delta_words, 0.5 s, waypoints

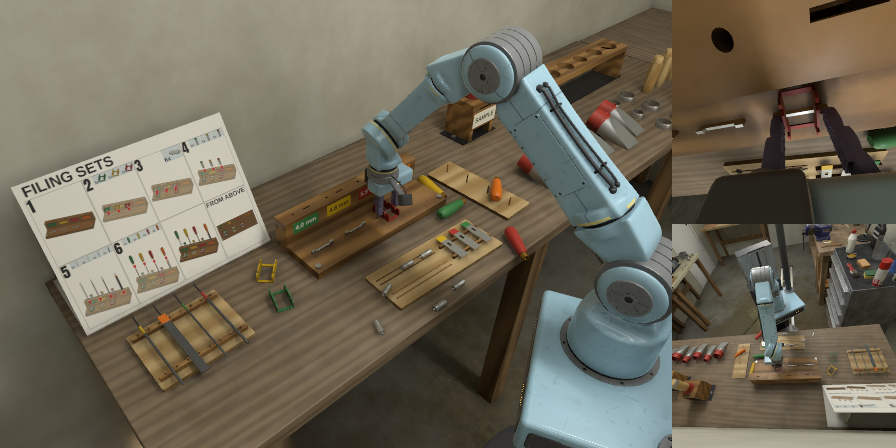R 96 774 1000, 0 100 0, 77 0 64, 40. Camera 819, -1 63 77, 100 1 0

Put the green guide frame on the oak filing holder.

R left 8 up 23 near 9 tipaway 0
